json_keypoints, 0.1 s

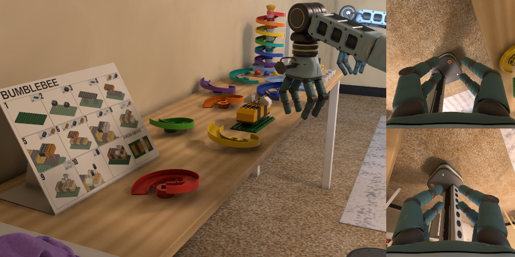R 300 -429 152, -22 24 -95, -72 -70 -1, 27, tips 19 -22 131, 19 22 131, -19 22 131, -19 -22 131. L 306 389 191, -1 -1 -100, 87 -50 0, 37, tips 18 27 131, 19 -27 131, -19 -26 131, -19 26 131. Base. Camera 54 1506 492, 42 -86 -30, -90 -44 0
{"right": {"points": [326.8, -457.0, 265.1, 317.1, -412.2, 151.7, 283.1, -445.4, 151.5], "thumb": [18.8, -21.7, 130.8], "index": [18.6, 22.0, 131.2], "middle": [-18.6, 22.1, 131.4], "ring": [-18.6, -22.0, 131.4]}, "left": {"points": [307.2, 390.0, 310.5, 331.4, 374.9, 190.5, 281.6, 403.5, 190.6], "thumb": [18.4, 26.6, 130.8], "index": [18.6, -27.0, 131.1], "middle": [-18.6, -26.3, 131.3], "ring": [-18.6, 26.2, 131.4]}, "base": [0.0, 0.0, 0.000]}

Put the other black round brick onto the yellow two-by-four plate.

{"right": {"points": [277.9, -519.3, 254.1, 277.4, -469.8, 142.2, 235.6, -492.7, 142.4], "index": [18.6, 21.7, 131.1], "middle": [-18.6, 21.6, 131.3], "ring": [-18.6, -22.1, 131.4]}, "left": {"points": [307.4, 390.0, 310.8, 331.3, 375.2, 190.7, 282.1, 403.5, 190.8], "thumb": [18.4, 26.4, 130.8], "index": [18.6, -26.2, 131.0], "middle": [-18.6, -26.3, 131.2], "ring": [-18.6, 25.8, 131.3]}}
